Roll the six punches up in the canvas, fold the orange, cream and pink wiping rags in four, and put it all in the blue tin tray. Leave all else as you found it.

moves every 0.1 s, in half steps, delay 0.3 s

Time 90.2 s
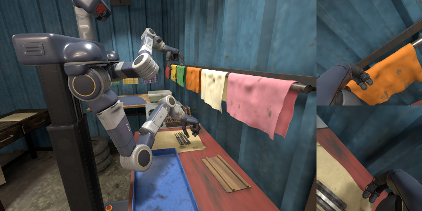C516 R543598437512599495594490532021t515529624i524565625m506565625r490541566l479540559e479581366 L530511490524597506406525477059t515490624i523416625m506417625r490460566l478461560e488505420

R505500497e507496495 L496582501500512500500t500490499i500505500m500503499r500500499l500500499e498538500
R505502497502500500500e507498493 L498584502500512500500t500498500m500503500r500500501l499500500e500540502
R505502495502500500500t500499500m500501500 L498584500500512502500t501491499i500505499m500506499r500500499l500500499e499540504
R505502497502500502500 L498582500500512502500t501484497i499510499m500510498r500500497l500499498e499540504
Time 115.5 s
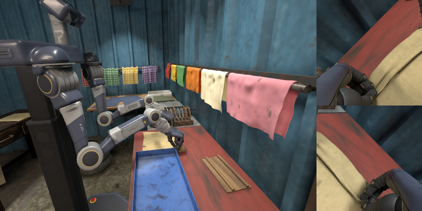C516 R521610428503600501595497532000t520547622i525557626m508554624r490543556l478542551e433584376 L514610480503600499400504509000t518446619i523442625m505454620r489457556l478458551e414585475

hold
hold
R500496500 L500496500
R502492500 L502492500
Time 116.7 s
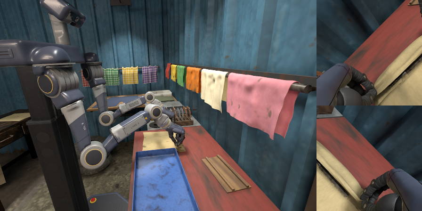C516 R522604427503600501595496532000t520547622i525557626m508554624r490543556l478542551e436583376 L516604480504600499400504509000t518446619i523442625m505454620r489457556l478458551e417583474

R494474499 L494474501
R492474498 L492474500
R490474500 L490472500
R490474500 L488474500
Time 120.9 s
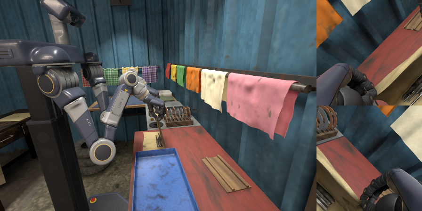C516 R498567424504600501595496532000t520547622i525557626m508554624r490543556l478542551e447578375 L492567476504600500400504509000t518446619i523442625m505454620r489457556l478458551e423580467

hold
R498498500
hold
hold
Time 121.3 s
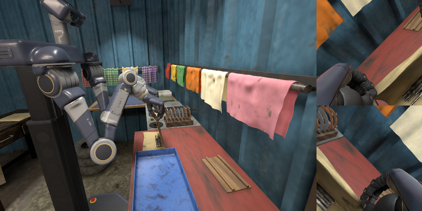C516 R497567424503600501595496532000t520547622i525557626m508554624r490543556l478542551e447578375 L491567476504600499400504509000t518446619i523442625m505454620r489457556l478458551e424579467

hold
hold
hold
hold
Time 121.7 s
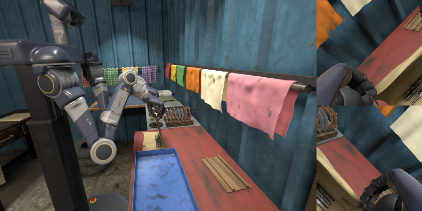C516 R497567424503600501595497532000t520547622i525557626m508554624r490543556l478542551e447578375 L491567476503600499400504509000t518446619i523442625m505454620r489457556l478458551e424579467

hold
hold
hold
hold
R496496501500500498500 L496496499500500498500
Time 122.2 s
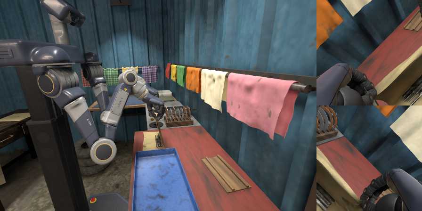C516 R497567424503600501595497532000t520547622i525557626m508554624r490543556l478542551e447578375 L491567476503600499400504509000t518446619i523442625m505454620r489457556l478458551e424579467

R492494500503500496500 L492494500499500496500
R486492497504500493500 L486490499500500492500
R482488496504500489500 L482486498498500487500
R480484498505500487500 L482486498499500485500
R482484498503500486500 L482486500499500485500
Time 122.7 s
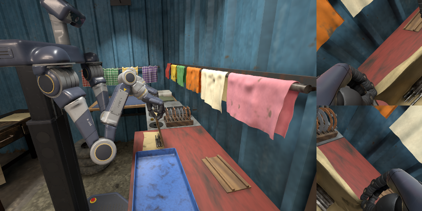C516 R497566424505600502594495532000t520547622i525557626m508554624r490543556l478542551e446578375 L491566476505600499401505509000t518446619i523442625m505454620r489457556l478458551e423580468

R488490500502500490500 L486490499500500490500
R492494498501500494500 L492494500499500494500
R496496499 L496496501
hold
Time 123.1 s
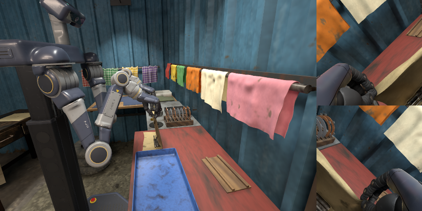C516 R494563424514599505594485532000t520547622i525557626m508554624r490543556l478542551e441581375 L487563476515599498402515509000t518446619i523442625m505454620r489457556l478458551e418582470

hold
hold
hold
hold
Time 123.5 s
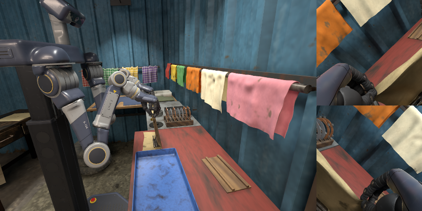C516 R493563424516599505593483532000t520547622i525557626m508554624r490543556l478542551e440581375 L487563476518598498402518509000t518446619i523442625m505454620r489457556l478458551e416583471

R496498501
hold
hold
hold
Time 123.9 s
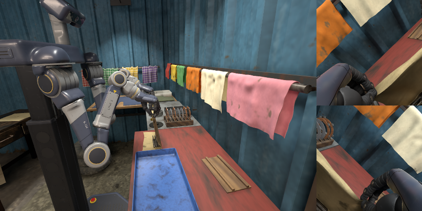C516 R493563424516599505593483532000t520547622i525557626m508554624r490543556l478542551e440581375 L487563476518598498402518509000t518446619i523442625m505454620r489457556l478458551e416583471

hold
hold
hold
hold
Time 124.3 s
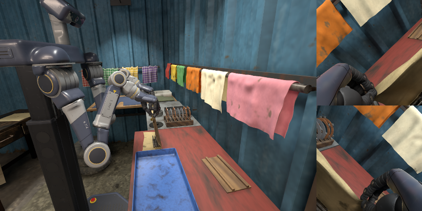C516 R493563424516599505593483532000t520547622i525557626m508554624r490543556l478542551e440581375 L487563476518598498402518509000t518446619i523442625m505454620r489457556l478458551e416583471

hold
hold
hold
hold
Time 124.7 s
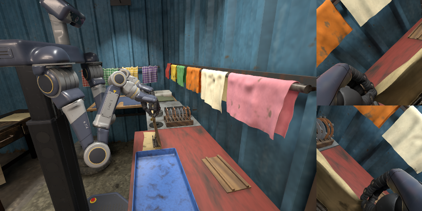C516 R493563424516599505593483532000t520547622i525557626m508554624r490543556l478542551e440581375 L487563476518598498402518509000t518446619i523442625m505454620r489457556l478458551e416583471

hold
R504500501 L502500500
R510500502502500498500 L510500502
R520498504 L522498504
R529500506 L529498506500500498500
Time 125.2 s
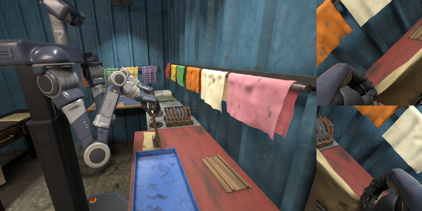C516 R493563424516599505593483532000t520547622i525557626m508554624r490543556l478542551e440581375 L487563476518598498402518509000t518446619i523442625m505454620r489457556l478458551e416583471

R540500506500500498500 L538500506
R544500507 L543502509500500498500
R544502507501500496500 L545502507499500496500
R545502507 L545502507
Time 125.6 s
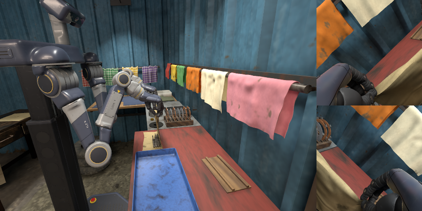C516 R500563425517598506593482532000t520547622i525557626m508554624r490543556l478542551e443580375 L494563477518598498402518509000t518446619i523442625m505454620r489457556l478458551e420581469

R545502507501500496500e518490491 L544502507501498496500
R544504507501500496500 L544504507501498496500e518490489
R544508505501500496500 L544508507499500496500
R544510507501500496500 L544510507499500496500
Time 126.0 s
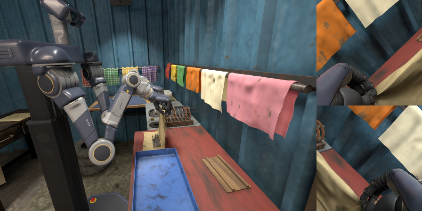C516 R509563426518598506593480532000t520547622i525557626m508554624r490543556l478542551e446578375 L503563478519598498402520509000t518446619i523442625m505455620r489457556l478458551e424580468

R542514506501500494500 L541514508501500494500
R540518506 L540516506501500494500
R538520504503500496500 L540520506499500496500
R538520504503500495500 L540522506499500496500
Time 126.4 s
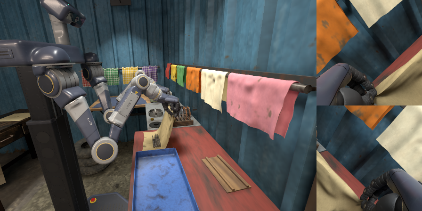C516 R520566428521598507592478532000t520547622i525557626m508554624r490543556l478542551e449576374 L513566480522598498403522508000t518446619i523442625m505455620r489457556l478458551e428578467

R538524504501500494500 L538524506499500494500
R538526506501500496500 L536524505
R536528505501500496500 L533528507501500496500
R532530504501500494500 L534530505501500494500
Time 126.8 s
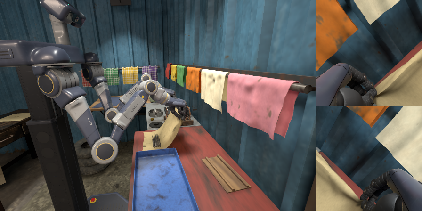C516 R529570429524597508592475532000t520547622i525557626m508554624r490543556l478542551e449577374 L523570481525597498404525509000t518446619i523442625m505455620r489457556l478458551e430577468

R530532504 L532532504499500494500
R529534506503500496500 L529534506
R527534506503500495500 L527536506499498496500
R526536503501500494500 L526536503
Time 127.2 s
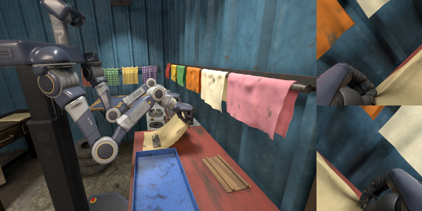C516 R538578430526596509591472531000t520547622i525557626m508554624r490543556l478542551e449577375 L532578482528596497405528509000t518446619i523442625m505455620r489457556l478458551e430578470

R526538503 L524536503501500496500e500498498
R524538503501500496500 L524538505501500494500
R522538502 L524540503
R522540502501500496500 L522540504499500496500
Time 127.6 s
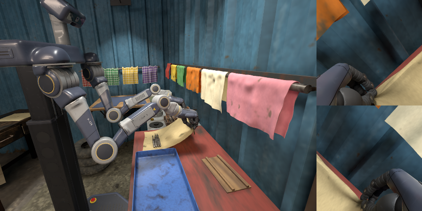C516 R544585431529595510590470531000t520547622i525557626m508554624r490543556l478542551e448577375 L538585483530595497405530508000t518446619i523442625m505455620r489457556l478458551e430578471

R522540502501500496500 L522538504
R520542504503500496500 L520542504501500496500
R516542503e504498499 L516542503
R510542502500500498500 L510544502
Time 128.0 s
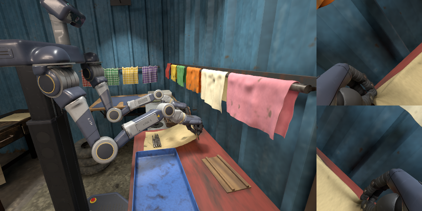C516 R550596431531595510589467531000t520547622i525557626m508554624r490543556l478542551e448578376 L544595483533594497406533508000t518446619i523442625m505455620r489457556l478458551e431578472

R506538501 L504540501
R500536502 L500534500
R498526500 L500524500
R498514500 L500514500
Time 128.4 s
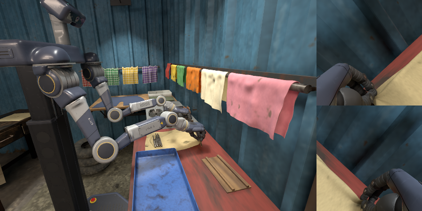C516 R553604432532594511589466531000t520547622i525557626m508554624r490543556l478542551e448577376 L547604484534594497406534508000t518446619i523442625m505455620r489457556l478458551e431578473

R498504500 L498506500
R498500500
hold
hold
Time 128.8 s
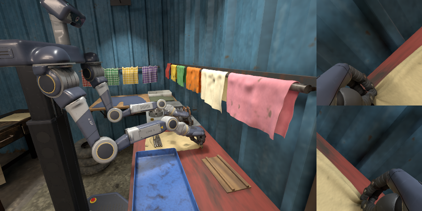C516 R553609432532594511589466531000t520547622i525557626m508554624r490543556l478542551e447578377 L547609484534594497406534508000t518446619i523442625m505455620r489457556l478458551e430579474

R500498500
L500498500t502483490
R502498502500500502500t499519490i496486494m497491495r500499502l500499501 L504498501500500502500t500490495i498514495m501500500r500500502l501501501
R504498503499500504500t497502499i497495498m498499499r500499504l501498505 L506498501499500504500t498507502i499505498m501492503r500501504l501502505
R505498503497500505500t496489502i498501499m499505501r500499506 L504498499501500506500t497518505i500499500m501487505r500501506l500501505
R505498503497500505500t496488502i499502499m500506501r500499505l500499504 L504498499501500506500t496521506m501486505l500501504
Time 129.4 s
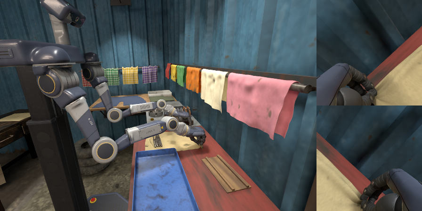C516 R554609432532594511589466531000t520547622i525557626m508554624r490543556l478542551e447578377 L547609484534594497406534508000t518446619i523442625m505455620r489457556l478458551e430579473

R504496503499500506500t496484502i499505500m500509502r500500502 L504498499499500504500t495526506i500497500m501481506
R500498502499500506500t498492501i500504501m500505501r500500502l500500502 L502498500501500504500t497516503m501489503r500500502l500500502
R500496502497500504500t500494500i500505500m500505500r500500502 L500498500501500506500t500507500i500495500m500494500r500500502
R500498502497500504500 L500496500501500506500t501500499i500497500m500500499
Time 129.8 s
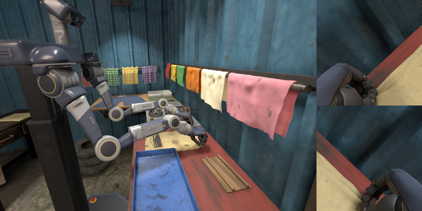C516 R555609432528595510590470531007t516537624i524558625m506559625r490541562l478540556e451576377 L549609484530595497405530508005t516462624i524441626m506443625r490458562l478460556e434577473

R500498500499500506500t501496500i500505500m500504500r500500502l500500501 L500496500501500504500t501501499i500495500m500498499r500500502l501500501
R500496500499500506500t500497500m500503500 L498496500499500504500
R496492499499500504500t500495500i500505500m500505500r500499501 L494494501499500506500t500505500i500495500m500495500r500501501
R490488498499498504500r500499501l501499501 L491488502501500506500l500501501
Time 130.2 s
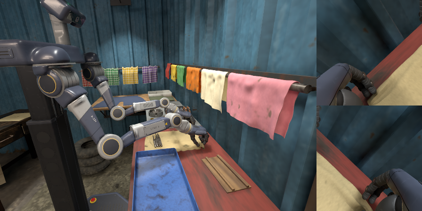C516 R555609433525596508591474532019t515529624i524563625m506564625r490541564l478540558e453575378 L549609484526596498404526508021t515472625i524436626m506435625r490459564l478460558e436575472

R485482495497498504500t500495500i500505500m500505500 L487480503501502504500t500505500i500495500m500495500r500501501
R483474494497498504500 L481472502501504504500
R477466491499496506500t500495500i500505500m500505500 L473466503501504504500t500505500i500495500m500495500l501500500
R473462491499496506500 L471462502499504504500m500497500e498498491
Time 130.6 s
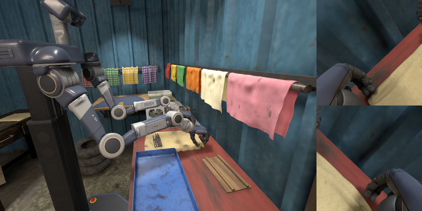C516 R554607432521598508592478532030t515524624i524569625m506570625r490540566l478539559e454574377 L548607484522598498403522509030t515476624i524431626m506430625r490459565l478461559e437575472

R473464491499496504500t500496500i500504500m500504500 L473464503499504504500t500504500i500496500m500496500
R475468491498496502500t500497500i500503500m500503500 L475468503501504504500t500503500i500497500m500497500
R483476494 L481478504
R488486498500498502500 L487486502500502502500
